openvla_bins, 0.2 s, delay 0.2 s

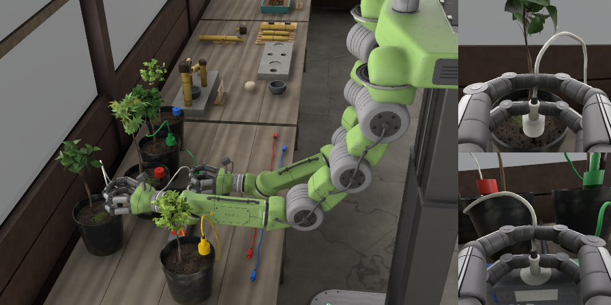R -131 84 1793, -99 -9 13, 16 -52 84, 0, tips 20 -6 131, 18 6 132, -18 11 128, -18 -12 128. L -346 113 1558, -96 -14 26, 29 -54 79, 0, tips 19 7 130, 18 -5 130, -18 -11 129, -18 11 129. Base. Camera 1969, -4 -83 -56

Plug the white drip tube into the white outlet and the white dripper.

128 127 127 128 128 128 0 128 128 128 128 128 128 128 128 128 128 128 128 127 127 127 128 128 128 0 128 128 128 128 128 128 128 128 128 128 128 128 128 128 128
